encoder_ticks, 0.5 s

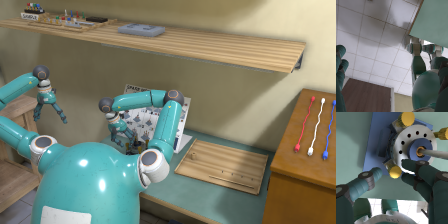R joints 140 39 -78 117 -70 100 14, 357 -19 980, 17 -26 -95, 2 -96 27, 28, tips 0 -23 145, 12 22 146, -12 22 147. L joints 124 109 -53 121 -51 115 -37, 320 341 1095, 0 0 -100, 0 -100 0, 126, tips 0 75 145, 12 -74 147, -12 -74 147. Torso joints 377. Camera -834 -500 1815, 86 20 -46, 22 -98 0
3640,2491,1159,3376,1248,3188,2210,28,0,-23,145,12,22,146,-12,22,147,3461,3287,1441,3430,1466,3360,1625,126,0,75,145,12,-74,147,-12,-74,147,377

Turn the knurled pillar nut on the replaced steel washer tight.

3626,2489,1172,3381,1242,3202,1441,19,0,-19,145,12,18,146,-12,16,146,3460,3288,1440,3431,1465,3358,1624,126,0,75,145,12,-74,147,-12,-74,147,378
